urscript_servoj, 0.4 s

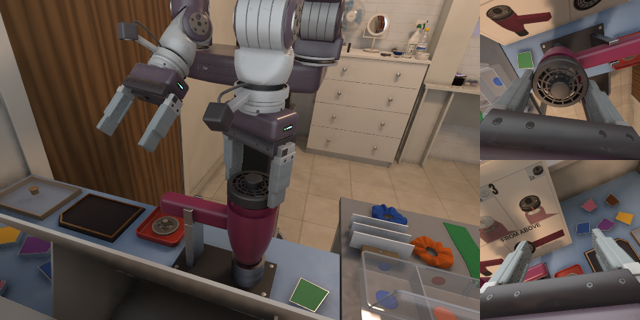R joints -30 29 26 100 -115 33 -30, 546 -38 253, 72 -15 -67, -20 -98 0, 94. L joints -1 40 21 75 0 44 156, 534 180 209, 0 1 -100, -42 -91 0, 79. Torso joints 792. Base. Camera 875 274 443, -83 -29 -48, -35 93 5
servoj([-0.5178, 0.5056, 0.4560, 1.7538, -2.0089, 0.5687, -0.5265]) # right
rq_move(1) # right
servoj([-0.0213, 0.7031, 0.3605, 1.3041, -0.0078, 0.7764, 2.7302]) # left
rq_move(40) # left
set_torso([0.792])
set_base([0.000, 0.000, 0.0000])

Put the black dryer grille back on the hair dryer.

rq_move(0) # right
servoj([-0.0185, 0.7161, 0.3693, 1.3025, -0.0076, 0.7564, 2.7276]) # left
rq_move(67) # left
set_base([0.000, 0.000, 0.0004])
